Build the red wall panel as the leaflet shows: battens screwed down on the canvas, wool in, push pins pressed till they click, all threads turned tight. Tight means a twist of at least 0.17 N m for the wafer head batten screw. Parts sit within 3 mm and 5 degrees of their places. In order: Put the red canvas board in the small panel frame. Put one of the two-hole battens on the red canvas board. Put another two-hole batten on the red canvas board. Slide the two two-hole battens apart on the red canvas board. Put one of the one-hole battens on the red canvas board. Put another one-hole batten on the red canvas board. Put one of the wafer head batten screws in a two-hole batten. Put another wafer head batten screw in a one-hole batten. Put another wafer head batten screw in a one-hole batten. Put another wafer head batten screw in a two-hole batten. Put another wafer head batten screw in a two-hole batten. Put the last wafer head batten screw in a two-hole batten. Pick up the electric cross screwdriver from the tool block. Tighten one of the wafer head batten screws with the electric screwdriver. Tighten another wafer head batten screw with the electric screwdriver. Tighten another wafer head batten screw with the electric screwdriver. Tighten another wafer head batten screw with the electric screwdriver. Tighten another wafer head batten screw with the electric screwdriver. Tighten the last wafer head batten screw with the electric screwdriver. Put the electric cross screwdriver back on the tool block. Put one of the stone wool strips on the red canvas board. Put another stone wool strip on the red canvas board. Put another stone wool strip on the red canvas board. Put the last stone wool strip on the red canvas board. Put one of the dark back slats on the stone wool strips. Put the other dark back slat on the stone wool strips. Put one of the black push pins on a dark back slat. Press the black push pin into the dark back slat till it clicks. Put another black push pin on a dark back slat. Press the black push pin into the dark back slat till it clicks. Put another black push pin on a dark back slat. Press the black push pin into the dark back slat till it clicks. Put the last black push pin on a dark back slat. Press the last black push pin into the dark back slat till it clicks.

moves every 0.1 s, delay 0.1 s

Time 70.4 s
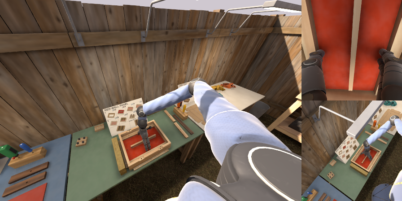C537 R484721382499600500548500412152t500407677i515591678m485592678e578581391

R502499494
R502499494
R501498495
R501498496
hold
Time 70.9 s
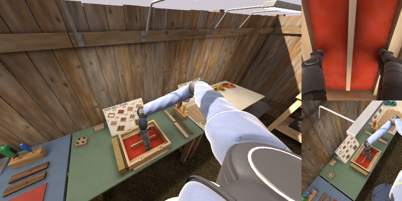C537 R485721380499600500548500412152t500408677i515590679m485590679e579581390

hold
R500497499t500501500i500500499m500500499
R499490501t500509500i500492499m500492499
R497479503t500512500i500489500m500489500
R497465502t500511500i500489500m500489500
R500457504500501500500t500508500i500489500m500489500e507474502
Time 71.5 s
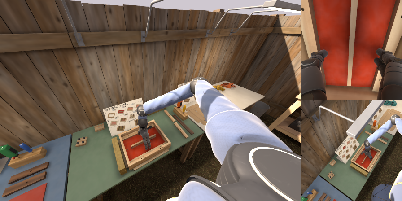C537 R485713381499600500548500412136t500420677i515579678m485579679e580577391

R510465519500508499500t500506499i500489499m500490499e517479499
R522480536500516499500t500506499i500489499m500490499e526488495
R532492549500521500500t500506500i500489500m500489500e531494492
R536497556500524500500t500507500i500487500m500488500e528496492
R536498558500525500500t500508500i500487500m500488500e525498492
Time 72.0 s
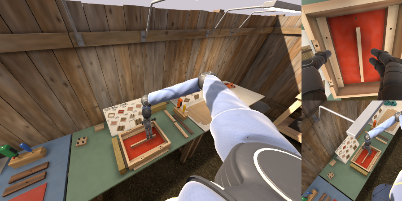C537 R496704401499600500521500402109t500430677i515561678m485562678e593570389

R536498558500526500500t500509500i500488500m500488500e520501493
R536498558500526499500t500509500i500488500m500488500e516501494
R537498558501525499500t500509500i500488500m500488500e512503495
R536498557501525500500t500509500i500488500m500488500e509503496
R536498558501525500500t500510500i500490500m500489500e502503499
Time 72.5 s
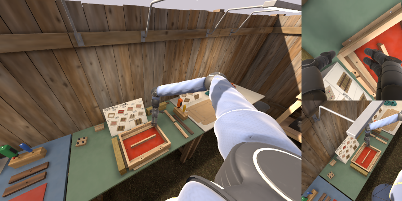C537 R517704435499600499470499405074t500445677i515541678m485542678e601570385

R537498558501525499500t500510500i500495500m500495500e498505500
R536498557501525499500t500511500i500496500m500495500e491506503
R536498557502525499500t500512500
R535497558502525499500t500502500i500497500
R535498556501525499500t500510498i500491498m500490498
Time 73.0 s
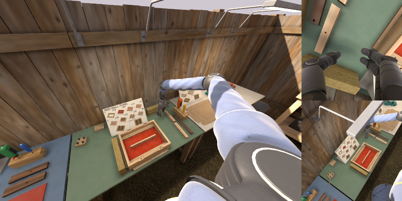C537 R534704464500600499434499425055t500459677i515535678m485536678e597572386

R534498554501524499500t500503500i500499500m500498500
R529498548502521499500t500512498i500493499m500493499
R523499538502517499500t500500501i500504501m500505501
R516504525502512499500i500504501
R509509514502507499500
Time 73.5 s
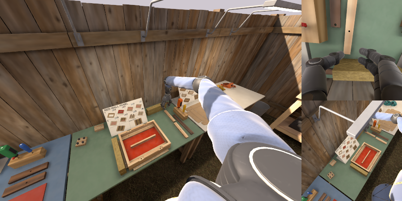C537 R549705487499600499412499453046t500464676i515533678m485533678e581578390

R503511505
R501508501
hold
hold
hold
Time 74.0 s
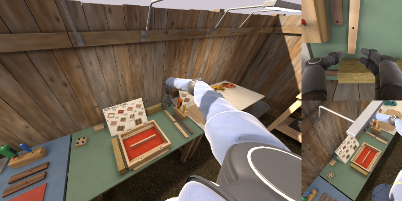C537 R550709489500600500411500455050t500463677i515535678m485535678e578581390

hold
R499498497
R499498496
hold
hold
R499498497
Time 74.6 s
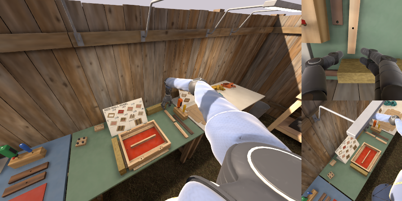C537 R550709489500600500411500455050t500463677i515535678m485535678e578581390

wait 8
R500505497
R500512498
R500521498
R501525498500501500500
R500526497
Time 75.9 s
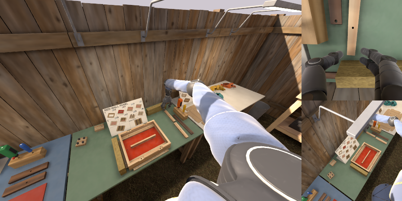C537 R550716489500600500411500455050t500463677i515535678m485535678e572587390

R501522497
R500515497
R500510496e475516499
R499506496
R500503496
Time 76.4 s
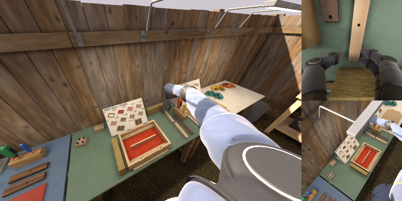C537 R550726489500600499410499455050t500463677i515535678m485535678e565594389

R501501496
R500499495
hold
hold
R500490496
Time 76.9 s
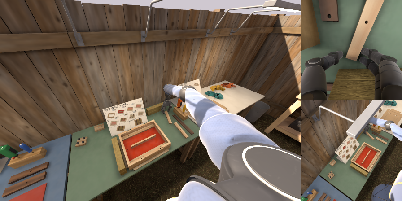C537 R550727490500600500410500456050t500463677i515535678m485535678e564594389

R500482494
R502479486500502500500
R504480476500504500500
R506481468499506500500
R505483460499507500500
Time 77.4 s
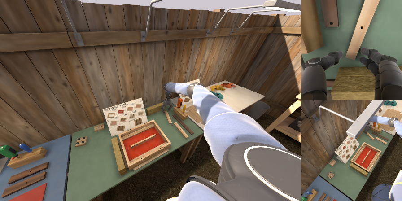C537 R552718482500600500408501460050t500463677i515535678m485535678e586585387

R505486455499508500500
R506486451499509501500
R506485449499510501500e546491482
R506487453499509501500e538492483
R505489460499508501500e529495486
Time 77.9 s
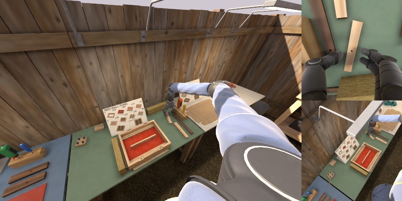C537 R554712460501600501403501474050t500463677i515535678m485535678e614579378

R504492470499506501500
R502494478499504500500
R501495486498503500500
R501496490
R501497494499501500500
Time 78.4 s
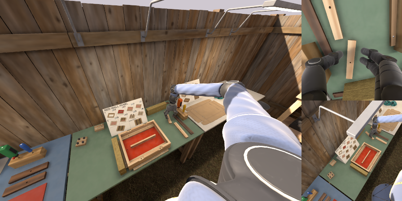C537 R556709448500600500402500483050t500463677i515535678m485535678e622577374

hold
hold
hold
hold
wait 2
R499498500
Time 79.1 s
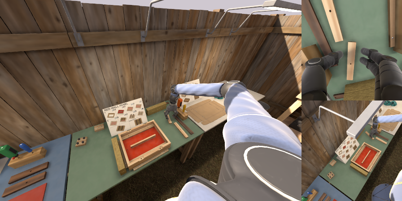C537 R556708447500600500401500483050t500463677i515535678m485535678e622577374

hold
hold
hold
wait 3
R500505498
R500513499
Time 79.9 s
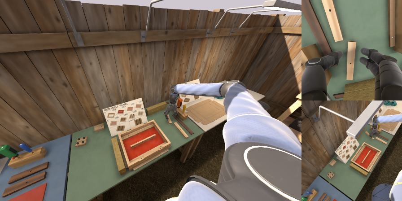C537 R556709448500600500401500483050t500463677i515535678m485535678e622578374

R500521499
R500526499
R500525499
R500522498
R500515499
